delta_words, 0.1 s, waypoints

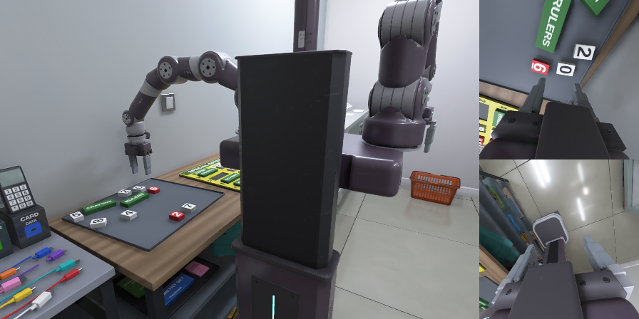R 526 218 818, 0 100 0, 72 0 -69, 94. L -415 366 1047, 1 100 1, -95 1 30, 53. Base. Camera 457, -1 30 96, 100 2 0

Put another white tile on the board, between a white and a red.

R right 0 tipaway 0 L left 19 down 25 near 11 ccw 1 tipleft 1 B500500500
